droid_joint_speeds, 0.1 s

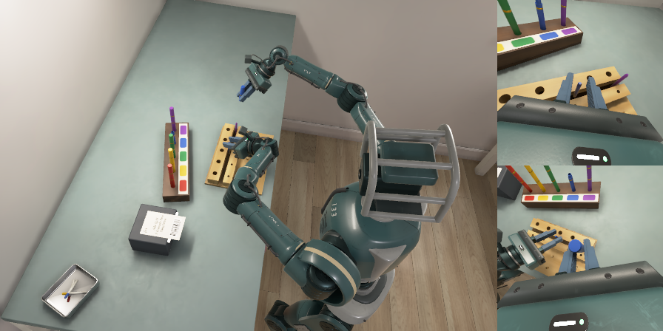R joints 96 35 -79 53 -68 75 -44, 662 -210 207, 31 56 -77, 87 -49 0, 15. L joints 94 -6 -112 73 36 -69 -78, 621 -92 75, 87 0 -50, 0 -100 0, 26. Torso joints 442. Base. Camera 17 675 1219, 33 -51 -80, -78 -62 7

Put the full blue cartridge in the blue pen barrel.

[0.00, 0.00, 0.00, 0.00, 0.00, 0.00, 0.00, 1.00, -0.01, 0.00, 0.00, -0.02, 0.00, 0.03, -0.02, 0.94, 0.000, 0.000, 0.000, 0.00]
